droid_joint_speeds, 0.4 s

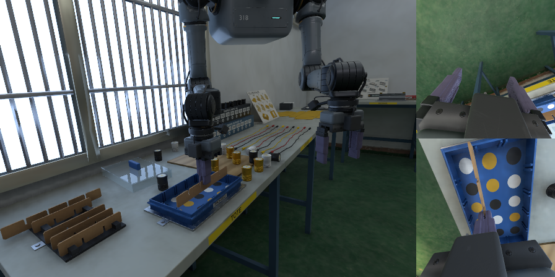R joints -11 -2 7 100 24 -89 18, 354 -316 66, 0 0 -100, -76 -65 0, 2. L joints 12 -6 -26 81 -1 -95 28, 463 33 121, 0 0 -100, 0 -100 0, 94. Torso joints 627. Base. Camera 950 -444 332, -94 23 -24, 25 97 -6

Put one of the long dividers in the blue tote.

[0.00, -0.01, 0.01, -0.01, 0.01, 0.02, 0.01, 1.00, 0.00, 0.00, 0.00, 0.00, 0.00, 0.00, 0.00, 0.00, 0.000, 0.000, 0.000, 0.000]
